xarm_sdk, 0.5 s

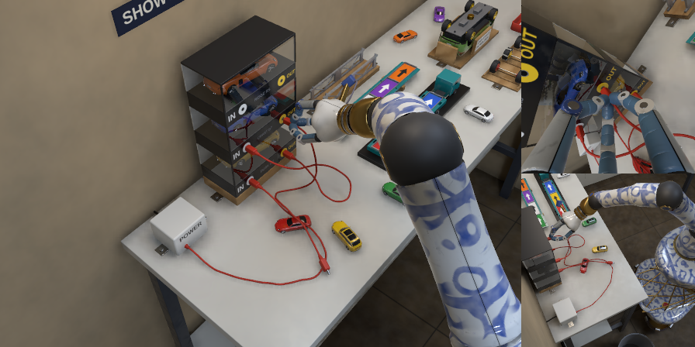R 697 -133 165, 83 20 -53, -51 -12 -85, 1, tips 0 -6 145, 9 5 147, -9 4 147. Base. Camera -7 395 955, 58 -35 -73, -57 -82 -6
arm.set_servo_cartesian([697.2, -132.6, 164.6, -121.9, -0.1, -76.7])
arm.set_gripper_position(5)
arm.move_thumb(0.0, -5.5, 145.2)
arm.move_index(9.0, 4.6, 146.8)
arm.move_middle(-8.5, 4.3, 146.6)
base.move(0.0, 0.0, 0.0)

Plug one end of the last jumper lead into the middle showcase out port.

arm.set_servo_cartesian([710.7, -131.0, 166.7, -121.9, -0.1, -76.2])
arm.set_gripper_position(0)
arm.move_thumb(0.0, -2.4, 143.9)
arm.move_index(0.2, -0.1, 142.0)
arm.move_middle(0.2, 0.1, 141.9)
base.move(-0.3, -0.1, -0.1)
